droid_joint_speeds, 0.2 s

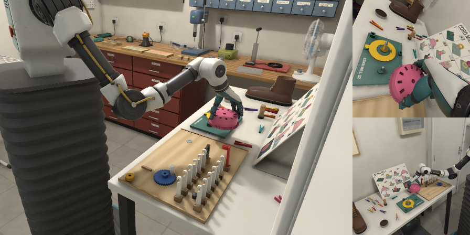R joints 20 24 93 19 -79 8, 526 -383 109, -6 1 -100, 99 -13 -6, 96, tips 14 -14 122, 21 108 123, 4 106 125, -12 101 122, -28 100 105. Torso joints 459. Base. Camera -174 -976 535, 55 71 -45, 80 -59 5

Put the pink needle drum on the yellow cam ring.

[0.49, -0.60, -0.37, -0.62, -0.11, -0.09, 0.05, 0.000, 0.000, 0.000, 0.000, 0.000, 0.000, 0.000, 0.000, 0.000, 0.000, 0.000, 0.000, 0.000, 0.000, 0.000, 0.000, 0.000, 0.000, 0.00]
